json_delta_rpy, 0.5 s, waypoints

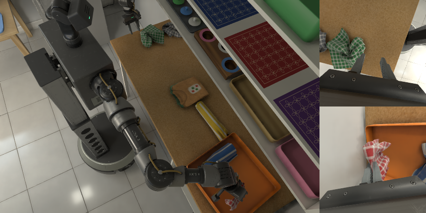R 312 -888 1034, 23 -50 -83, -15 83 -54, 4. L 474 247 992, 3 -28 -96, -100 8 -5, 45. Base. Camera -63 -752 2175, 27 35 -90, 82 -57 2

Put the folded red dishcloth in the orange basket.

{"right": {"position": {"x": 4.1, "y": -43.4, "z": -24.3}, "rotation": {"roll": -4.5, "pitch": 1.7, "yaw": -10.3}, "grip": 0.04}, "left": {"position": {"x": 0.4, "y": 0.1, "z": -0.3}}}
